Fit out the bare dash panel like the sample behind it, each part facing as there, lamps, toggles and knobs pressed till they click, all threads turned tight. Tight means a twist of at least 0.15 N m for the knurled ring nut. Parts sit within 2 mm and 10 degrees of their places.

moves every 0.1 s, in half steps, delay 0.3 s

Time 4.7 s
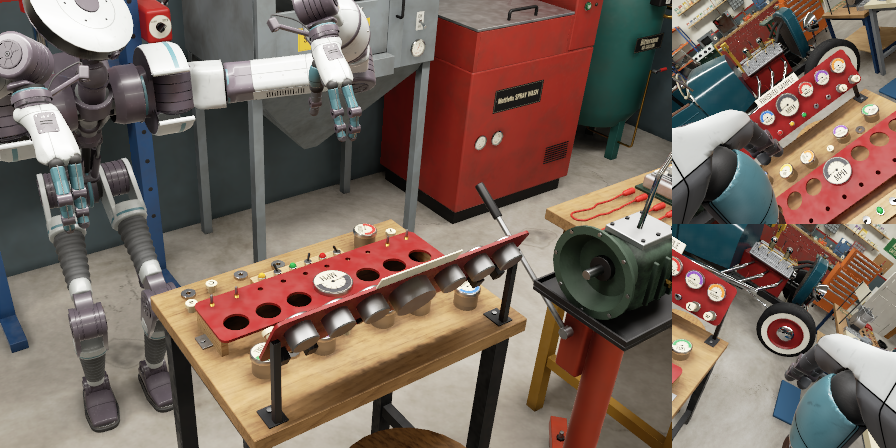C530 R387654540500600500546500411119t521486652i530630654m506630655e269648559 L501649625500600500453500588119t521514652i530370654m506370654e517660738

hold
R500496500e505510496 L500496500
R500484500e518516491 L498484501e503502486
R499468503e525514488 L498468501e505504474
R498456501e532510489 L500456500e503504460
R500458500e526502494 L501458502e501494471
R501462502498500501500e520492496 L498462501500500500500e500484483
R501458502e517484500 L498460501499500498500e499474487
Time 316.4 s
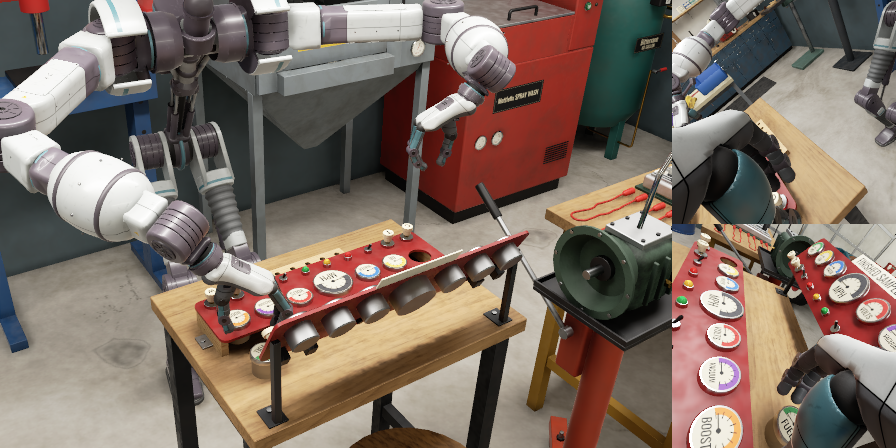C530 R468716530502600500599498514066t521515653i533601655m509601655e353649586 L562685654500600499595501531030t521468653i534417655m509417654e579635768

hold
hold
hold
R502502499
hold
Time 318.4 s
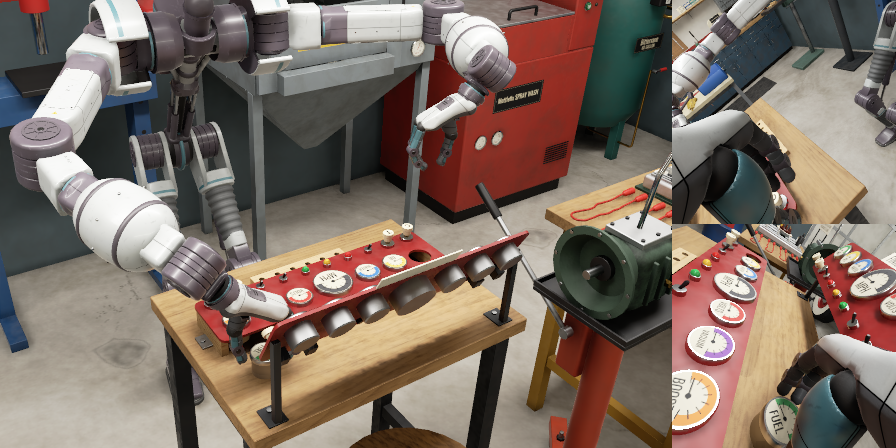C530 R472726526502600499597498526060t521517653i533598655m509598655e361654586 L562685654500600499595501531030t521468653i534417655m509417654e579635768

Rt500504499m500498498
Rt501513498i499497499m499497498
Rt501519497i499495499m499495498
R503488501i499493499
R507466506500502500500t501517498i500491499m500491498
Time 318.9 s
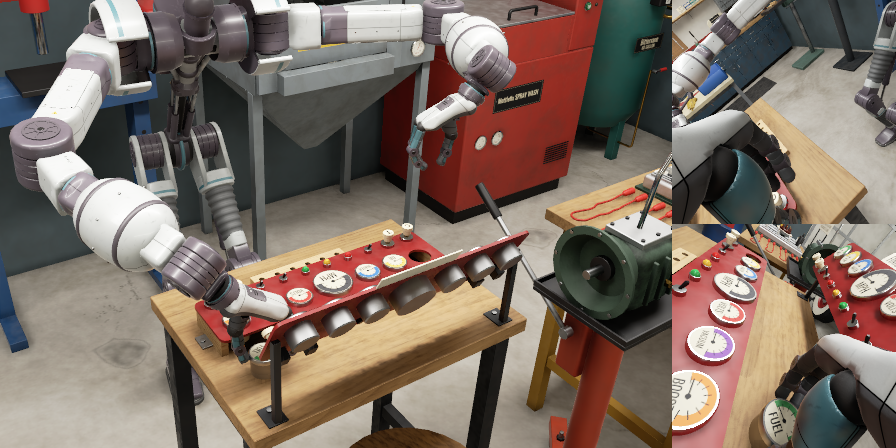C530 R472726526502600499597498526052t521520653i533593655m509592654e361654586 L562685654500600499595501531030t521468653i534417655m509417654e579636768

R522448522500504500500
R544440545500506500500e495462498
R564448567500508500500e503460497
R574458578500510500500e511462496
R578472583500512500500e518470497
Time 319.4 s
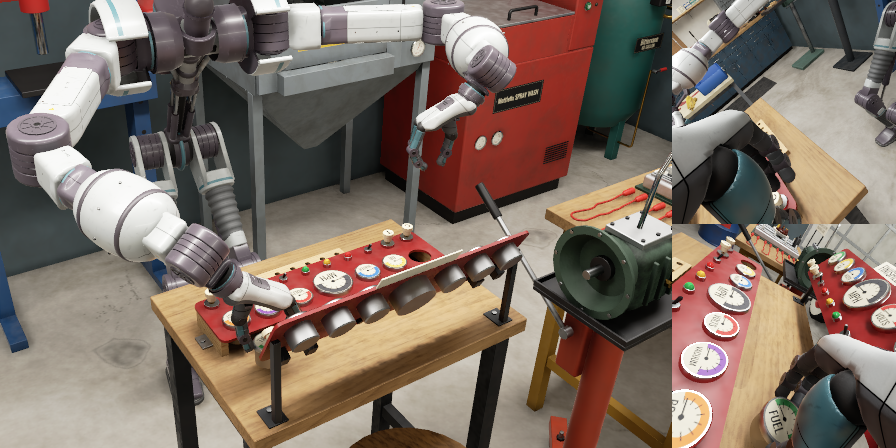C530 R474719529502600500597498524050t522522653i534593655m509592654e360652585 L562685654500600499595501531030t521468653i534417655m509417654e579635768

R580478582502512499500e525470499
R580478582501510497500e534468499
R579486585500510500500e543468500
R584484585500512500500e548468502
R581490584500512500500e551472503
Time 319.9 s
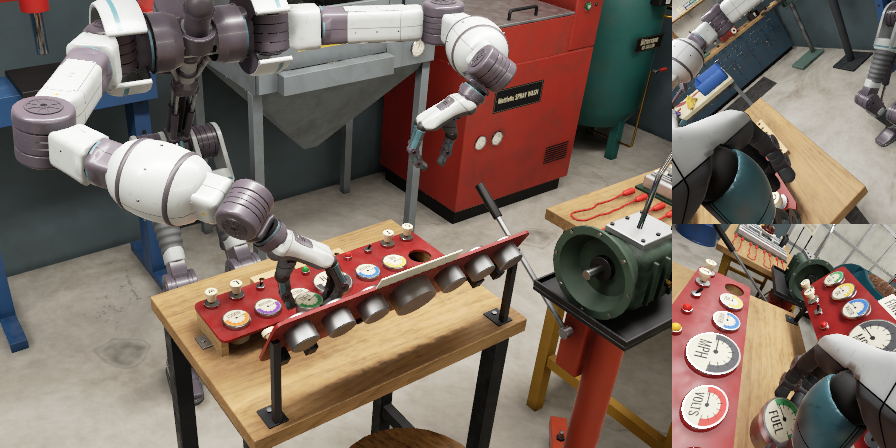C530 R494710549501600500599499515050t522522653i534593655m509592655e364642585 L562685654499600499595501531030t521468653i534417655m509417654e579636768

R581490584499512498500e558468505
R581492584499510498500e566464508
R581490584499510498500e569466511
R581492584500512500500e575466515
R582496586500512500500e581468519
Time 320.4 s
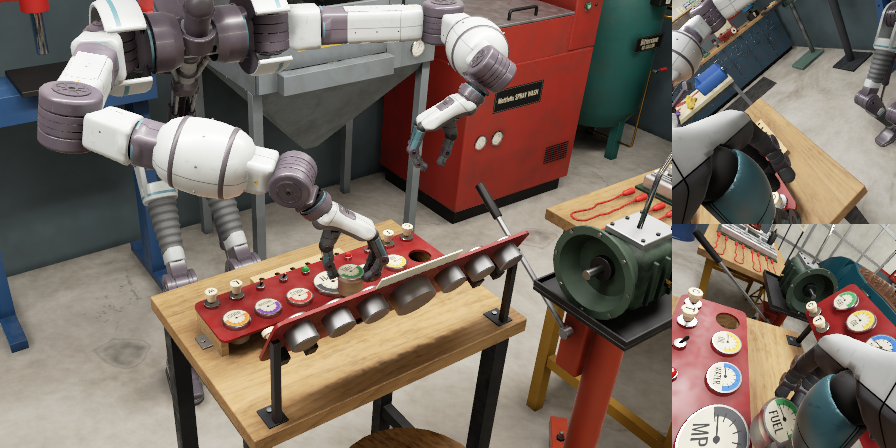C530 R517707573501600499600499504050t522522653i534593655m509592655e380632586 L562685654500600499595501531030t521468653i534417655m509417654e579636768

R583496583499512498500e581464524
R581498584499512498500e582468527
R581500584500512500500e586474532
R578500583500510500500e585480535
R574504576499510498500e579486535
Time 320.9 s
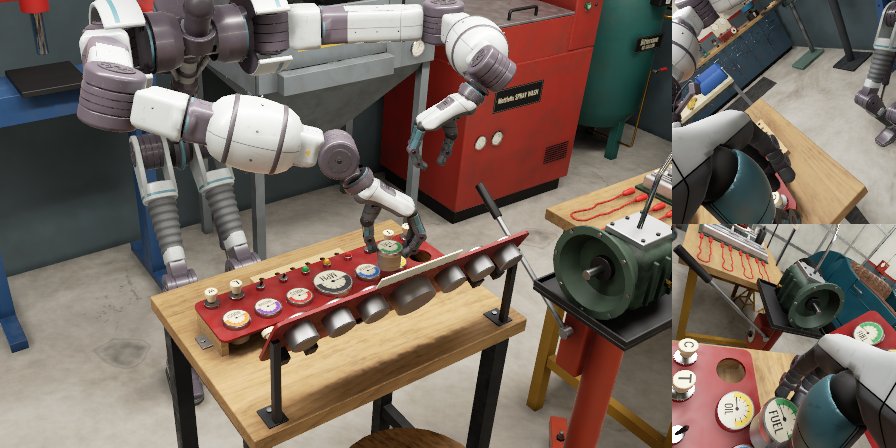C530 R536706592501600499600499494050t522522653i534593655m509592655e397625590 L562685654500600499595501531030t521468653i534417655m509417654e579635768

R556514559499508498500e563498529
R530526533e539510517
R511526511
R502512499
R497506499
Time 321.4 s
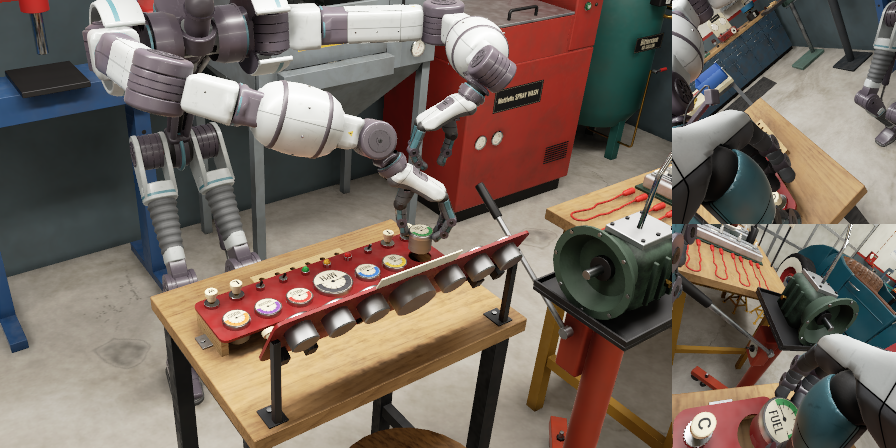C530 R555709611501600499599499485050t522522653i534593655m509592655e419622599 L563685654499600499595501531030t521468653i534417655m509417654e579636768

hold
hold
hold
hold
R498502501503500501500
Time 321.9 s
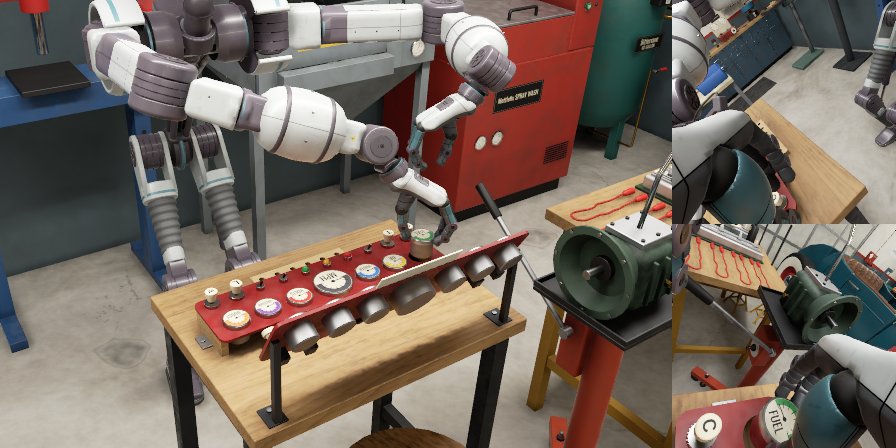C530 R555711611502600499599498486050t522522653i534593655m509592655e419623599 L562685654500600499595501531030t521468653i534417655m509417654e578635768

R497504503505500502500
R499506503i498491498m500492498
R500508500
R500510500
R498512501
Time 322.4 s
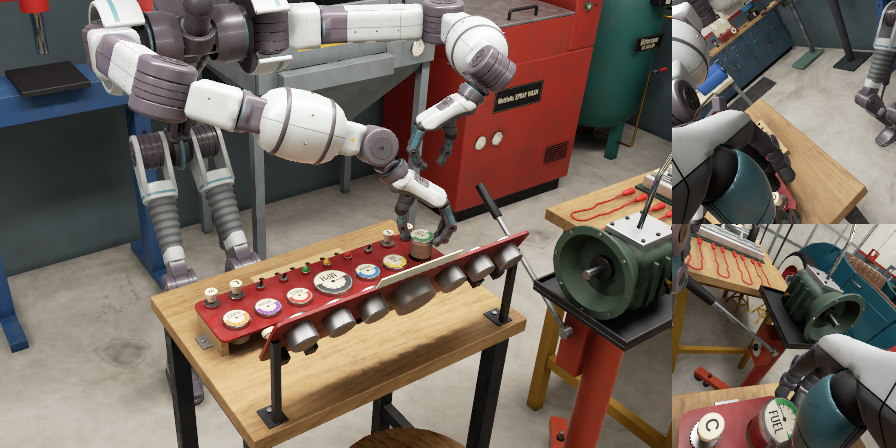C530 R554712612501600501599499485050t522522653i534593655m509592655e419624598 L562685654500600499595501531030t521468653i534417655m509417654e578635768

R499510503
R498512501
R500510500
R500512500
R501510502
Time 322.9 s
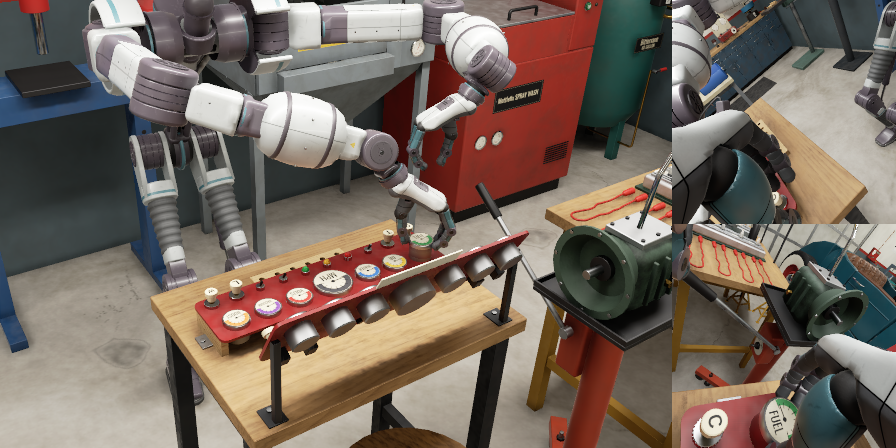C530 R554715612501600501599499486050t522522653i533593654m509592654e420626598 L562685654500600499595501531030t521468653i534417655m509417654e578635768

R500510500
R500510500e505498502
R500512500
R500510500
R500510500
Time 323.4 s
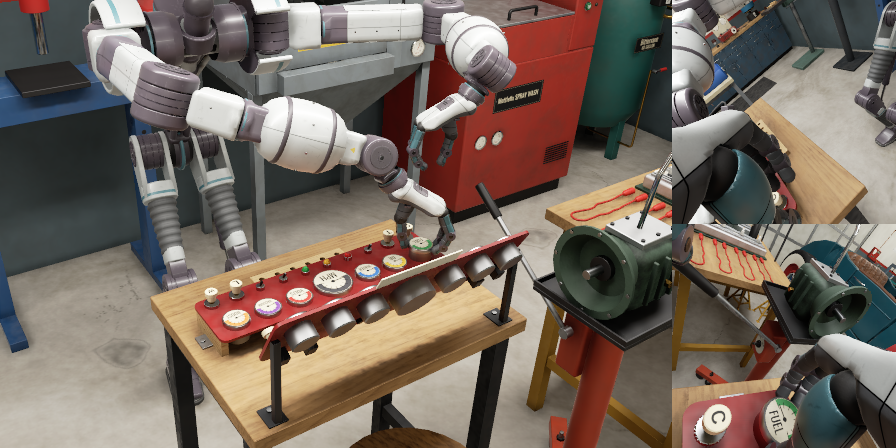C530 R554718612501600501599499486050t522522653i533593654m509592654e420628598 L562685654500600499595501531030t521468653i534417655m509417654e578635768

R500510500
R500512500
R500508500
hold
hold
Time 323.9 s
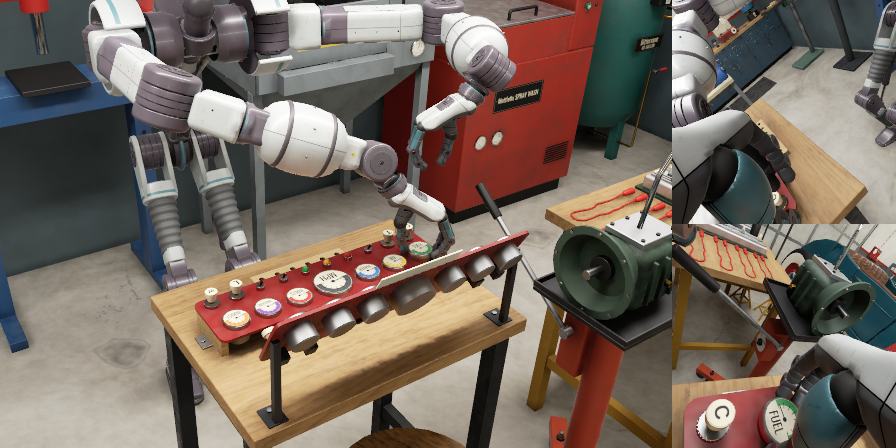C530 R554721612501600501599499486050t522522653i533593654m509592654e421629599 L562685654500600499595501531030t521468653i534417655m509417654e579636768

Rt500509499i500496499m500496499
Rt501500500i500499500m500499500
Rt500499500i500501500m500501500
hold
Rt500499500i500501500m500502500
Ri500501500
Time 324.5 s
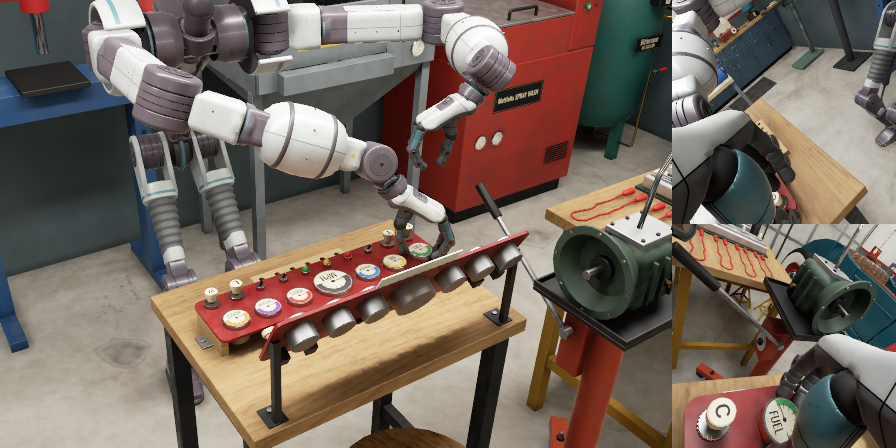C530 R554721612501600501599500486053t522520653i533594654m509592655e421629599 L562685654500600499595501531030t521468653i534417655m509417654e579636768

Rt500495500i500505500m500506500
Rt500492500i500507500m500510500
Ri500505500m500510500
Rt500495500m500507500
Rt500500499m500504500
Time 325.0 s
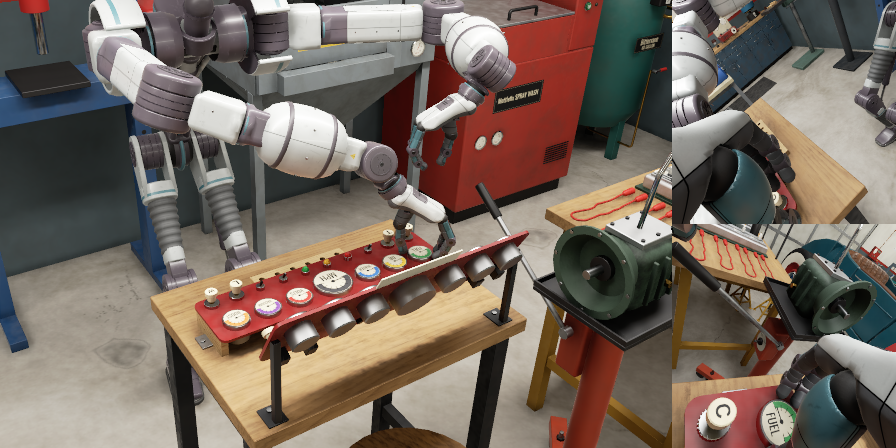C530 R554721612501600501599499486062t522516653i533599654m509598654e421629599 L562685654500600499595501531030t521468653i534417655m509417654e579636768

Rt500502500
Rt500503500
Rt500509500i500497500m500497500
R497490497t501514499i500494500m500493500
R490472496t501516498i500493499m500491499
R468460489t500494500i500503500m500499500
R434460479e438462475
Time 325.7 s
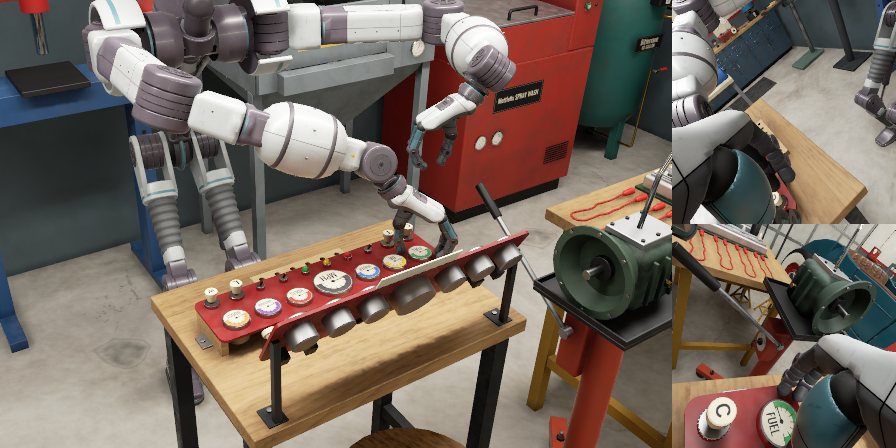C530 R554721612501600501599499486063t522518653i533599654m509603654e421629598 L562685654500600499595501531030t521468653i534417655m509417654e579636768

R406466469e414462468
R395470464e399462467
R391474464501500502500e396470471
R391478464e393478474
R393476463e393480480
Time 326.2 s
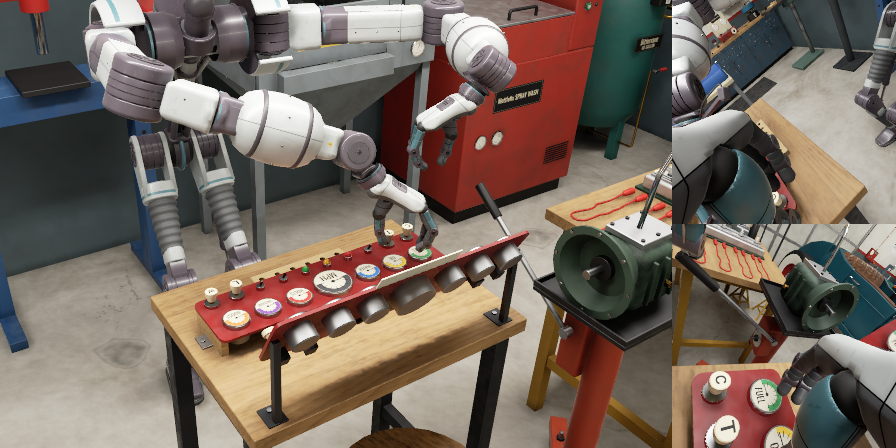C530 R540712607501600501599499485064t522516653i533600654m509600654e408622594 L562685654499600499595501531030t521468653i534417655m509417654e579636768

R392480466e393482485 Le500498500
R391480464e390484490
R391482464e390488494
R393478463e388488500
R393478463e390488505
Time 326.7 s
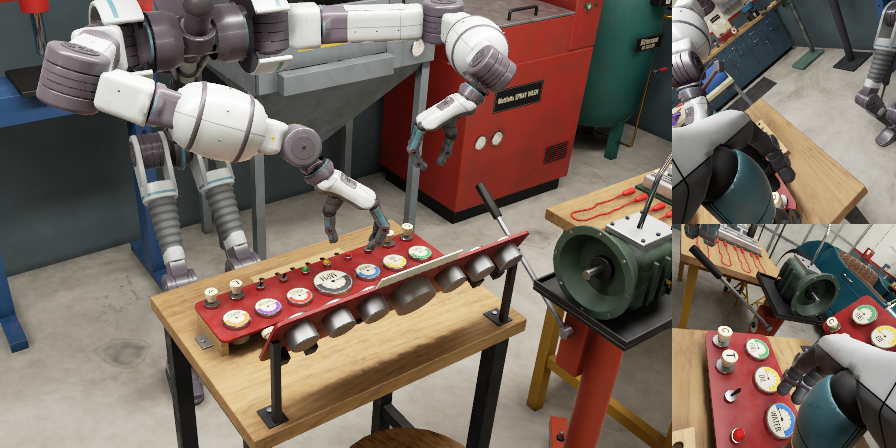C530 R512706598501600500599499485065t522515653i533600654m509600654e381616588 L562685654499600499595501531030t521468653i534417655m509417654e579635768

R391482464e385496509
R391482464e387498515
R391482464e387504519
R391480464499500503500e391506524
R391480464e391510529
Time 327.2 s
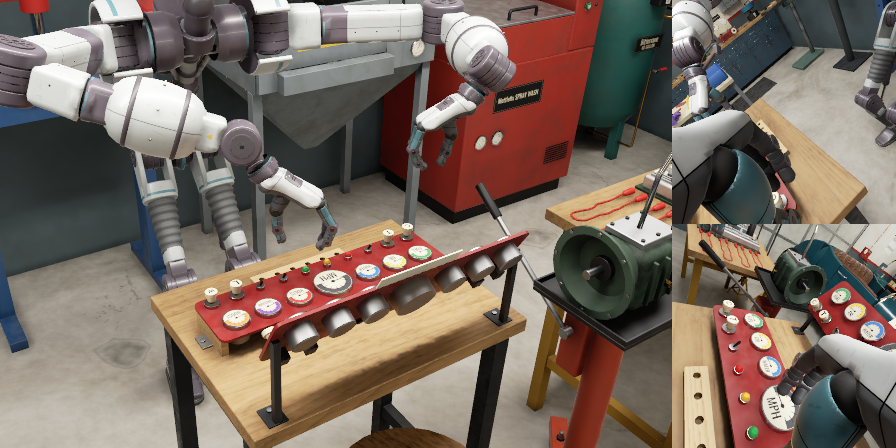C530 R481701588501600500599499485065t522515653i533600654m509600654e346613589 L562685654499600499595501531030t521468653i534417655m509417654e579636768

R393482463e395508533
R393482463e395516538
R393482463e402518541
R395482464e408518543
R402482466e416522542
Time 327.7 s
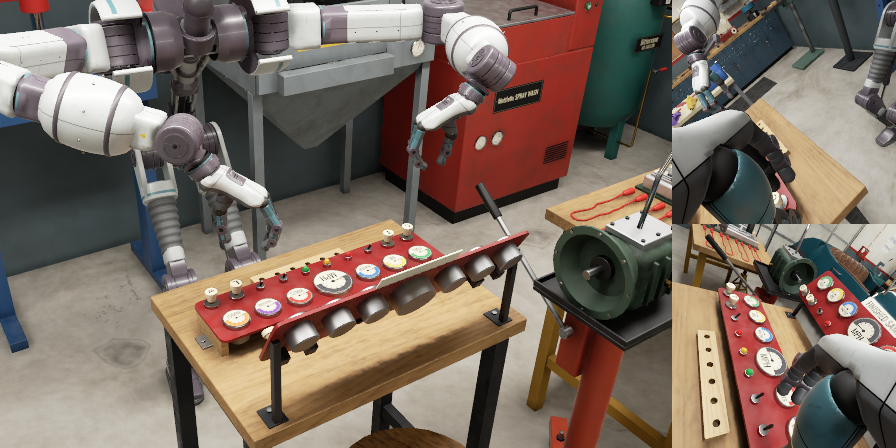C530 R454696579501600500599499485065t522515653i533600654m509600654e317616597 L562685654499600499595501531030t521468653i534417655m509417654e579636768

R415486471e433518538
R437492478
R462498487
R486494493
hold
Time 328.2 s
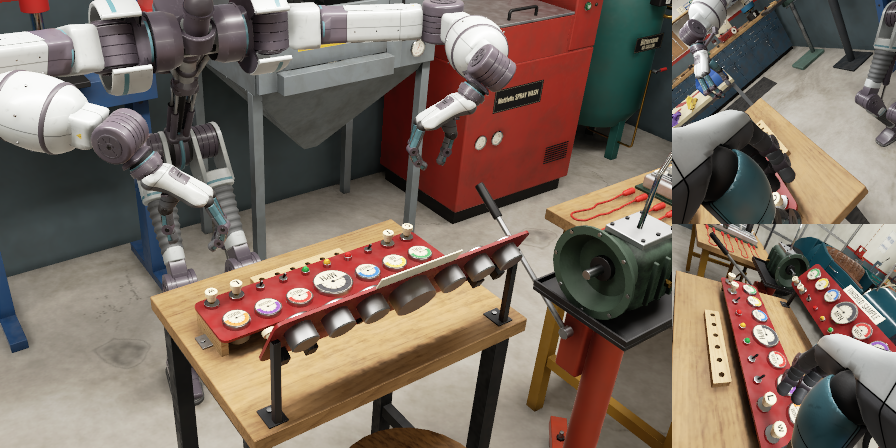C530 R430692572500600500599500485065t522515653i533600654m509600654e298621608 L562685654499600499595501531030t521468653i534417655m509417654e579636768

hold
hold
hold
hold
hold
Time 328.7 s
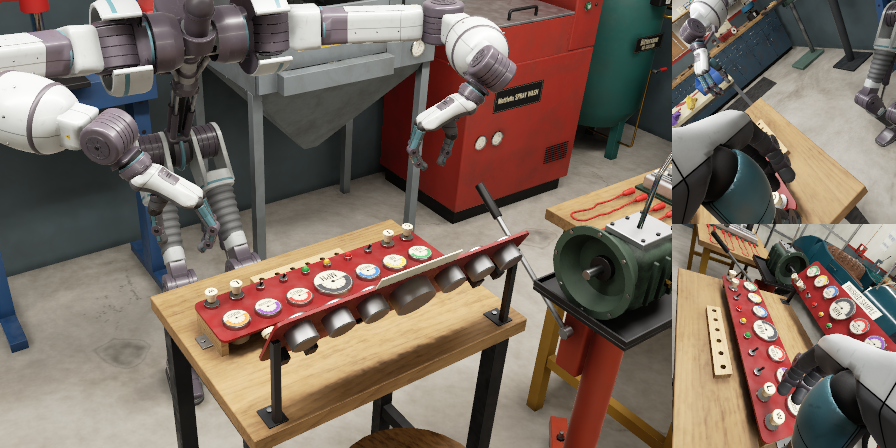C530 R429692571500600500599500485065t522515653i533600654m509600654e296622608 L562685654500600499595501531030t521468653i534417655m509417654e579636768

hold
hold
hold
hold
hold
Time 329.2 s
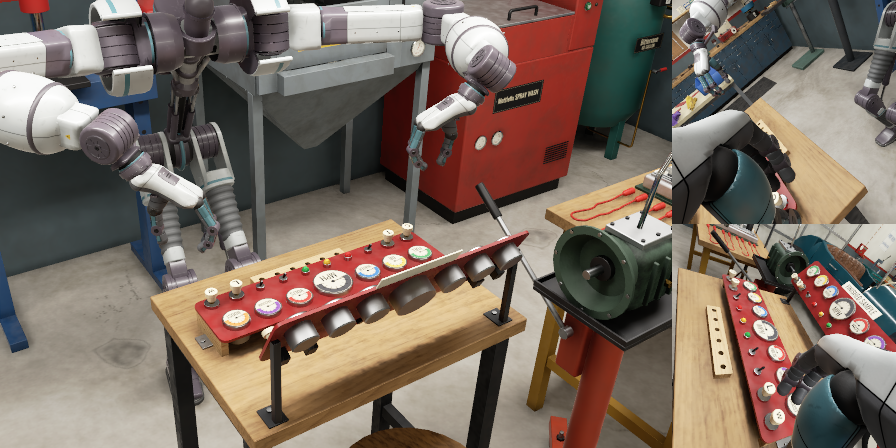C530 R428692571500600500599500485065t522515653i533600654m509600654e296622608 L562685654500600499595501531030t521468653i534417655m509417654e579636768

hold
hold
hold
hold
hold
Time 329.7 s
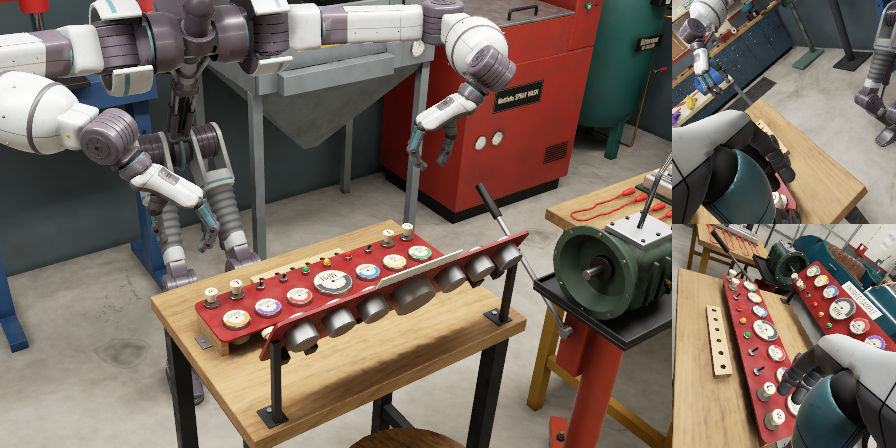C530 R428692571500600500599500485065t522515653i533600654m509600654e296622608 L562685654500600499595501531030t521468653i534417655m509417654e579636768

done
